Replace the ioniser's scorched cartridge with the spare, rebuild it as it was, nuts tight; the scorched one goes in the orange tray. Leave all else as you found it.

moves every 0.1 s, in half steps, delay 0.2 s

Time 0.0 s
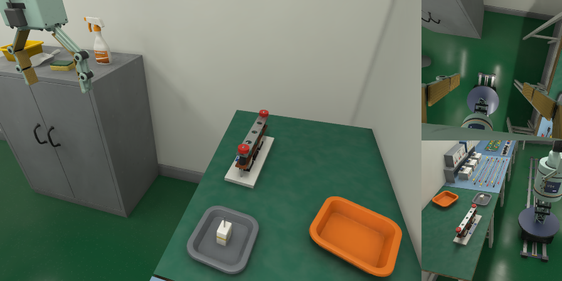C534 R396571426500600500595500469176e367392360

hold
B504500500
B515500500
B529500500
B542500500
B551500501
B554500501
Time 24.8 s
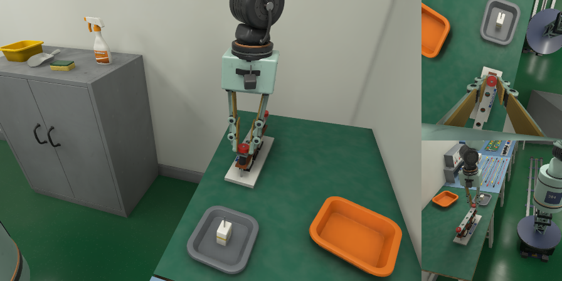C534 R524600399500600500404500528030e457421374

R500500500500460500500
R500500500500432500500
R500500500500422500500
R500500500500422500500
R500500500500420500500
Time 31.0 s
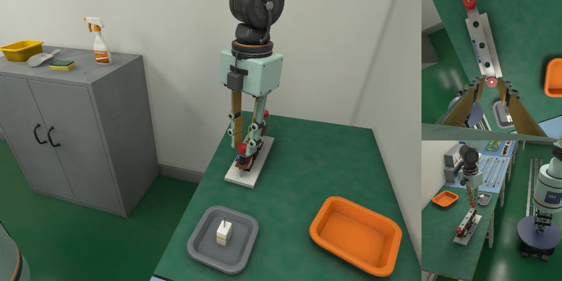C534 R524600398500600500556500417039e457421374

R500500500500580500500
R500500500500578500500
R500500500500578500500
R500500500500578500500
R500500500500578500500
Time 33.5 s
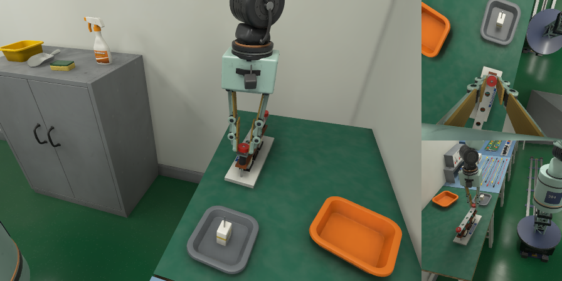C534 R524600399500600500404500527030e457421374

R500500500500434500500
R500500500500422500500
R500500500500420500500
R500500500500422500500
R501500498500422500500
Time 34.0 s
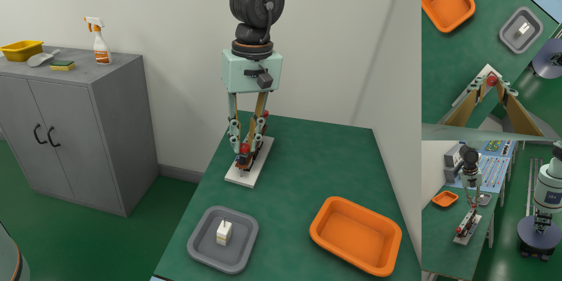C534 R523600399500600500405500469030e457421374

R501500498501422498500
R502500501501422498500
R502500501500422500500
R502500501500420500500
R502500501501420498500
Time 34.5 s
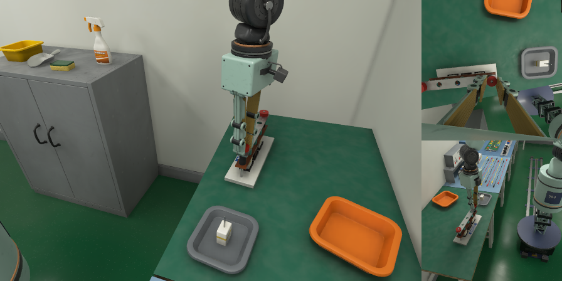C534 R523600399500600500451500413030e457421374

R502500501501422498500
R504500502500422500500
R504500502500422500500
R504500502501422498500
R504500502501420498500
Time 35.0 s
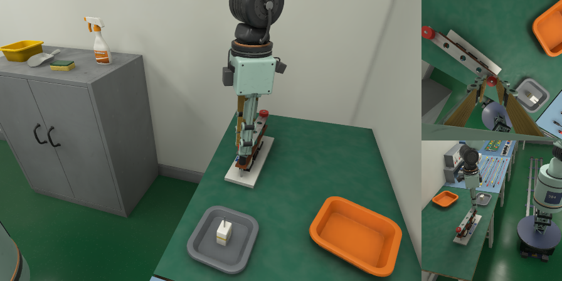C534 R523600398499600499524500403030e457421374

R503500503500420500500
R503500503500422500500
R503500503503422499500
R503500503503422499500
R501500503500422500500
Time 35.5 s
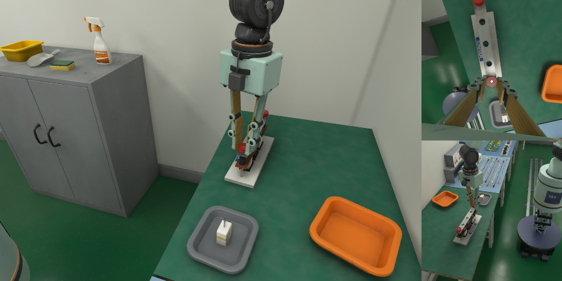C534 R523600398500600499584500446030e457421374

R501500503500420500500
R500500504502420501500
R500500504502422501500
R500500504500422500500
R500500504500420500500
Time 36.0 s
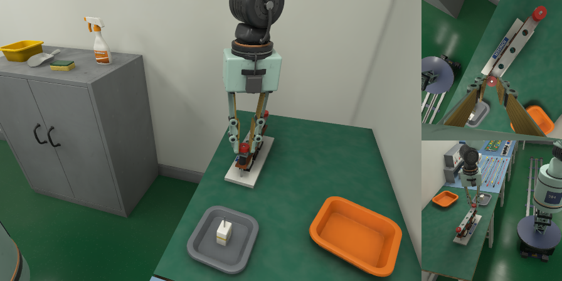C534 R524600398500600500598500519030e457421374

R500500504502420501500
R498500504502422501500
R498500504500422500500
R498500504500422500500
R498500504501422503500
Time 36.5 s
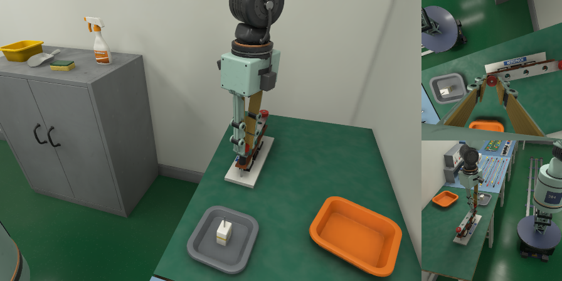C534 R524600398501600499559500581030e456421374

R498500504501420503500
R498500504500420500500
R497500503501436498510
R497500501500468500509
hold
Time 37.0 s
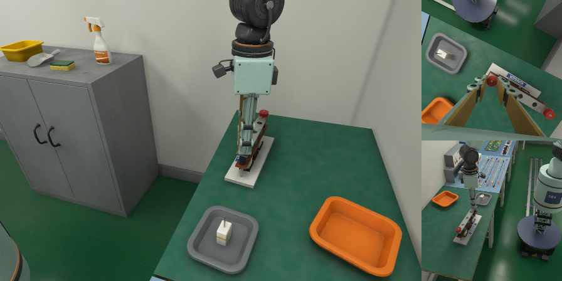C534 R524599398501600500491500600030e456421374

hold
hold
hold
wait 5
R500500500500534500500
R500500500500568500500
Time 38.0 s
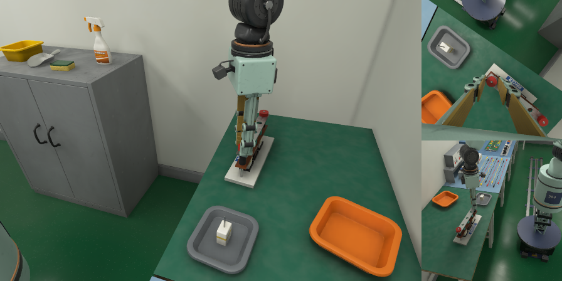C534 R523599398500600500488500599039e456421374

R500500500500578500500
R500500500500578500500
R500500500500580500500
R500500500500580500500
R500500500500578500500
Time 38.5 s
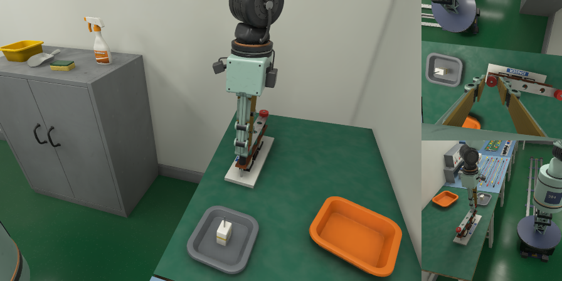C534 R523599398500600500548500587039e457421374

R500500500500578500500
R500500500500578500500
R500500500500578500500
R500500500500578500500
R500500500500578500500
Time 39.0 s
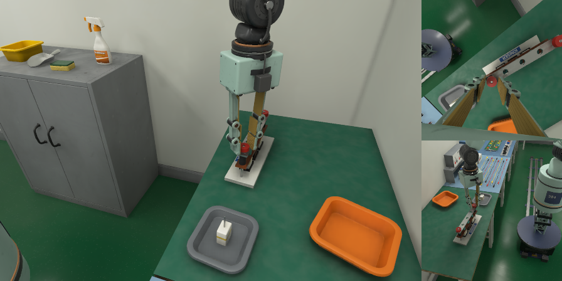C534 R523599398500600500595500530039e457421374

R500500500500580500500
R500500500500580500500
R500500500500578500500
R500500500500578500500
R500500500500578500500
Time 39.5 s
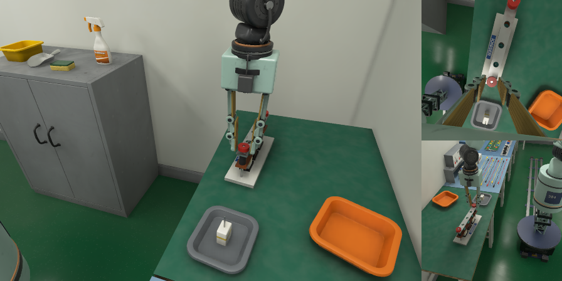C534 R523600398500600500590500456039e457421374

R500500500500578500500
R500500500500578500500
R500500500500578500500
R500500500500578500500
R500500500500580500500
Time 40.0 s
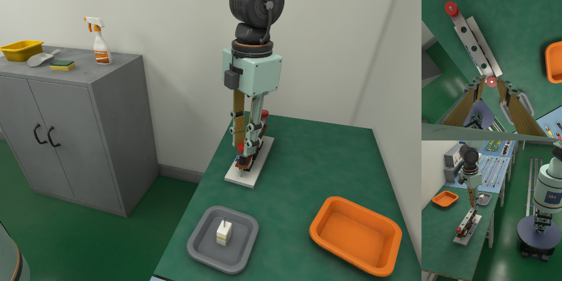C534 R523600398500600500536500407039e457421374

R500500500500580500500
R500500500500578500500
R500500500500578500500
R500500500500578500500
R500500500500578500500
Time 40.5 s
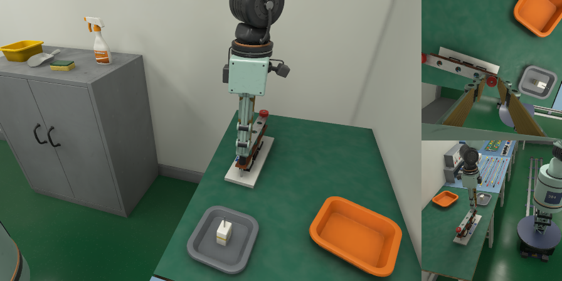C534 R523600398500600500462500408039e457421374

R500500500500578500500
R500500500500578500500
R500500500500580500500
R500500500500580500500
R500500500500578500500
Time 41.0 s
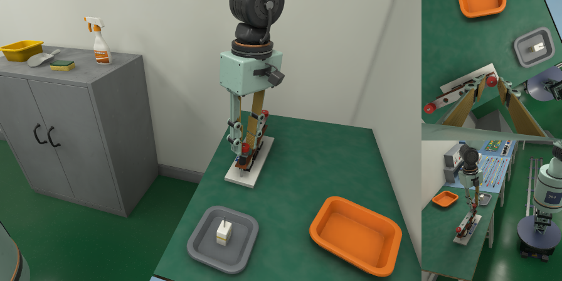C534 R523599398500600500409500459039e457421374

R500500500500578500500
R500500500500568500500
R500500500500538500500
hold
hold
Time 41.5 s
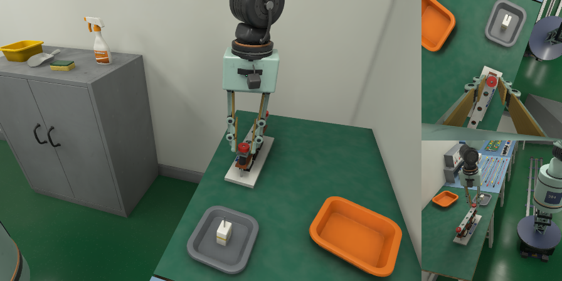C534 R523599398500600500403500526039e457421374

R500500500500500500461
hold
hold
hold
hold
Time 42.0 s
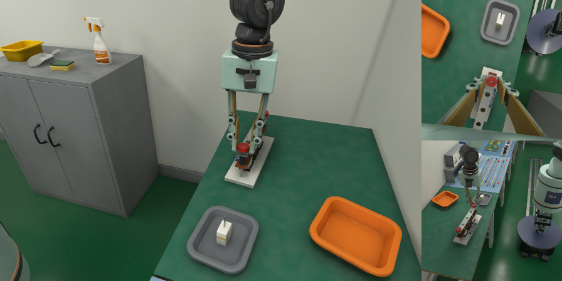C534 R523599398500600500404500528030e457421374

hold
R500500500500490500500
R500500500500460500500
R500500500500432500500
R500500500500422500500
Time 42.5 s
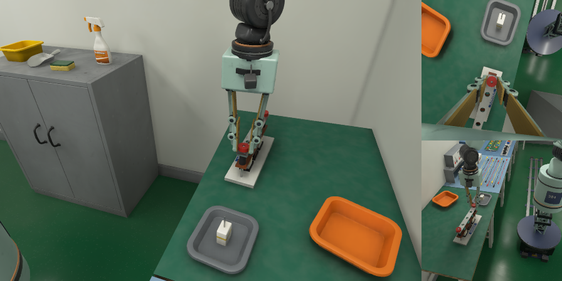C534 R523599398500600500402500521030e457421374

R500500500500420500500
R500500500500420500500
R500500500500422500500
R500500500500422500500
R500500500500422500500
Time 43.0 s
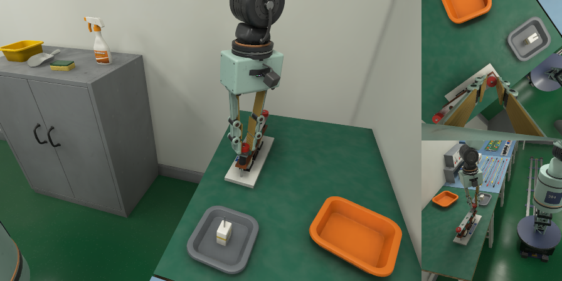C534 R523599398500600500414500449030e457421374

R500500500500422500500
R500500500500420500500
R500500500500420500500
R500500500500422500500
R500500500500422500500
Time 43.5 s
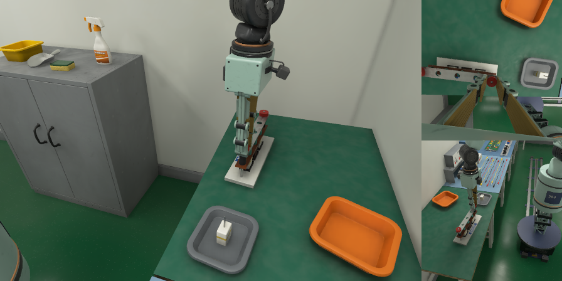C534 R523599398500600500473500404030e457421374

R500500500500420500500
R500500500500420500500
R500500500500422500500
R500500500502422501500
R500500500502422501500
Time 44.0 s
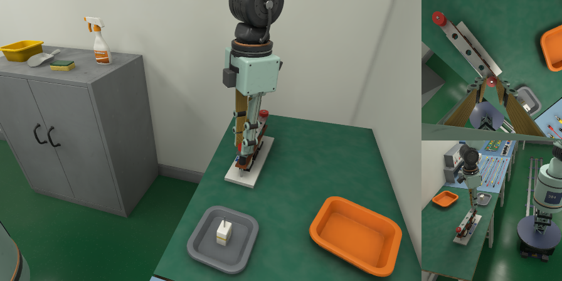C534 R523599398500600499546499411030e456421374

R500500500500422500500
R500500500500422500500
R500500500500420500500
R500500500500420500500
R500500500500422500500
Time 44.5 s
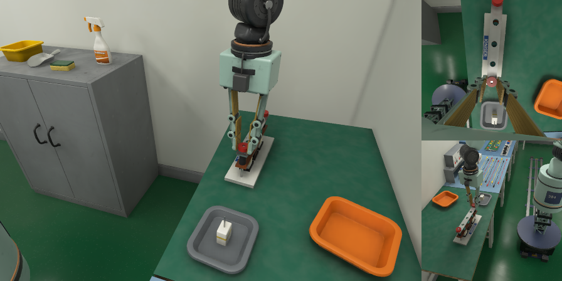C534 R523599398500600500594500467030e456420374

R500500500500422500500
R500500500499422502500
R500500500499420502500
R500500500500420500500
R500500500500422500500
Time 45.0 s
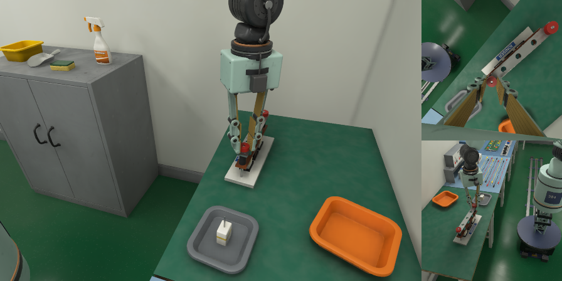C534 R523599398500600500591500540030e456420374

R500500500500422500500
R500500500500422500500
R500500500500422500500
R500500500500422500500
R500500500500422500500
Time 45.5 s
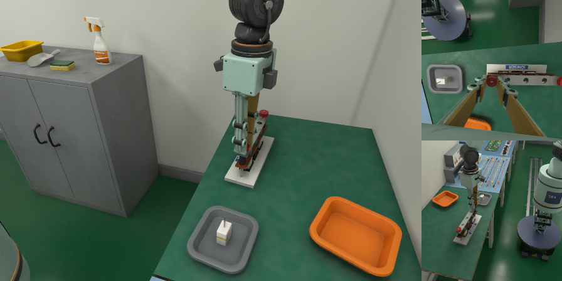C534 R523599398500600500539500592030e456420374

R500498500500436500500
R500494500500468500500
R500494500500492500500
R500496500
hold
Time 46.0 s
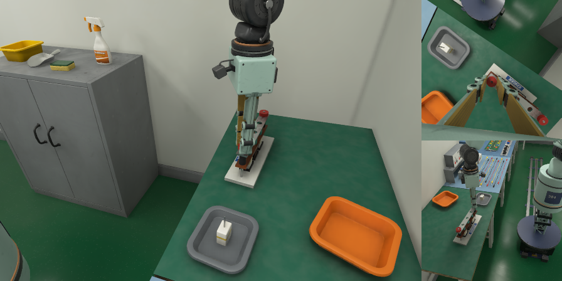C534 R523599398500600500488500599030e456420374

hold
R500484500500516500500
R497468497500534500500
R488468488500546500500
R480482481500552500500
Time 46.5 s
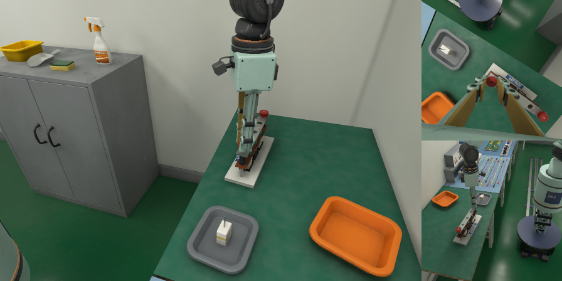C534 R523595398500600500500500600030e454418373

R471502472499560502500
R466516468499566502500
R468528469499570502500
R469532470499570502500
R472538473500570500500
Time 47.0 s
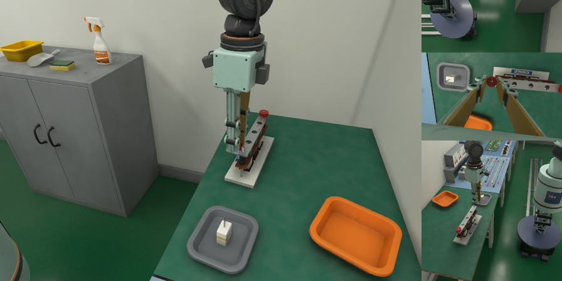C534 R516596391500600500556500583030e451415369

R472540475500570500500
R473540476497570501500
R477544477497570501500
R480548481499570502500
R483548484500570500500
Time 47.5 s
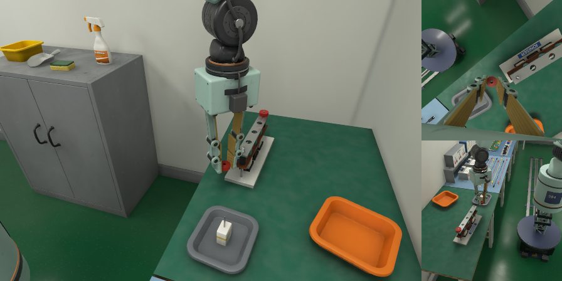C534 R508607384500600500596500530030e456418368

R483548484500570500500
R486550487500570500500
R492550492500568500500
R495548496500562500500
R498538499500542500500
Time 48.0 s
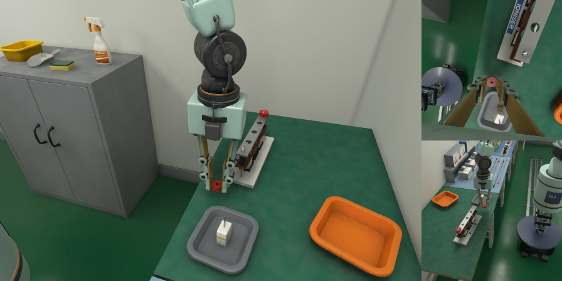C534 R505621380500600500593500464030e464426368

R498526499500520500500
R500512500
R500502500500502500500
hold
hold
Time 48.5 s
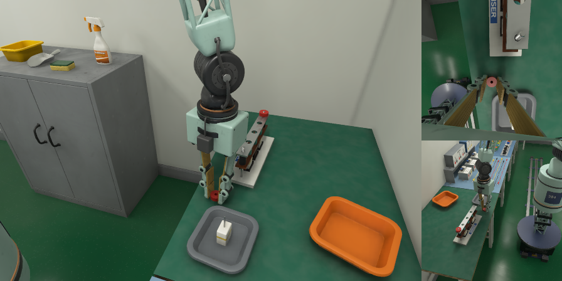C534 R504627380500600500584500446030e468431370

R500500500500500500516
hold
hold
hold
hold
hold
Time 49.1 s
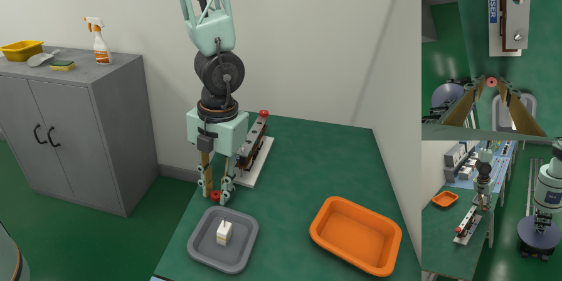C534 R504627380500600500584500445046e468431370

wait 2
R500482500500516500500
R500460500500534500500
R502440505498552499500
R508432512500566500500
R514430523500572500500
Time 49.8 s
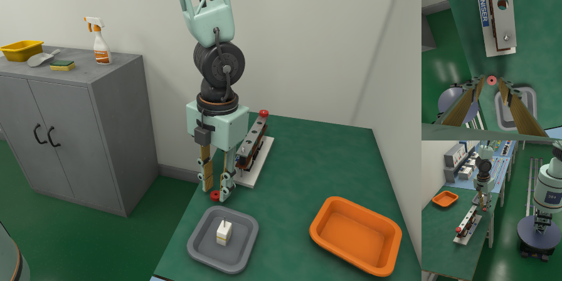C534 R504619380500600500569500427046e463425368

R518434529500572500500
R524442541499572502500
R530450547499572502500
R534458554502574501500
R535464556502574501500
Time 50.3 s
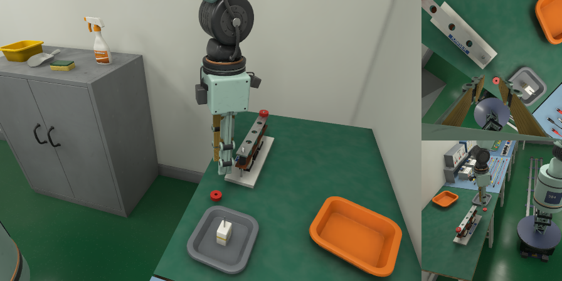C534 R510602390500600499506499400046e452416371

R536468559500572500500
R537474561500572500500
R539478562503572499500
R539482562503572499500
R538486564501574498500
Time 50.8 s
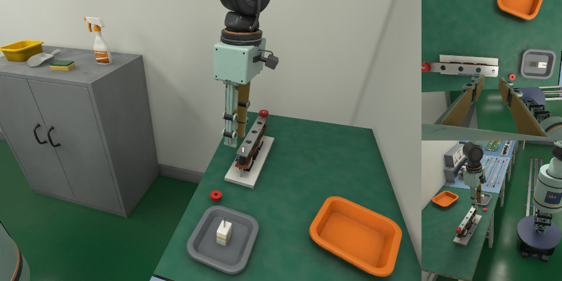C534 R520593406499600499440499420046e451417378

R540488565501574498500
R540490565503572497500
R540494565503572497500
R540496565502572496500
R540500565501572498500
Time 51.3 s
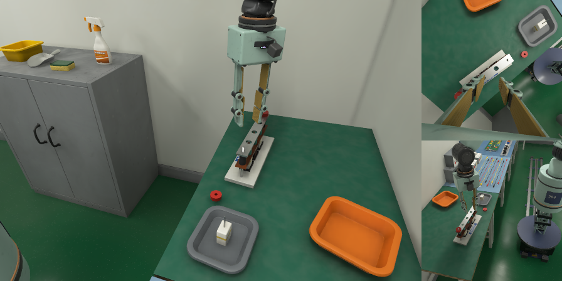C534 R531590423499600499403499477046e455424387

R539502567503572499500
R540504565503574497500
R540506565502574496500
R537510561502570496500
R532514553503558497500
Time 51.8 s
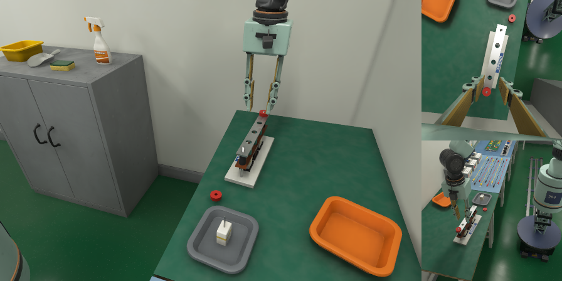C534 R541590441499600499411500546046e460434396

R522514535503544497500
R512508518503524497500
hold
R500500500
R500500500501500498500
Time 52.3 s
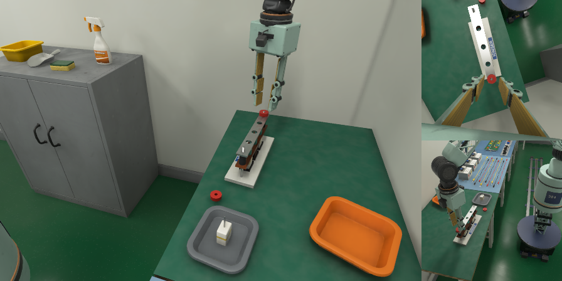C534 R546593449500600500432500573046e464440401

hold
hold
R500516500
R500532500
R500538500
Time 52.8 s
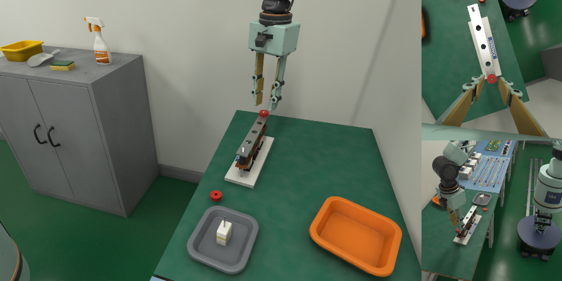C534 R546594449500600500432500573046e464440401

R498528499
R500516500
hold
hold
R500500500500500500460
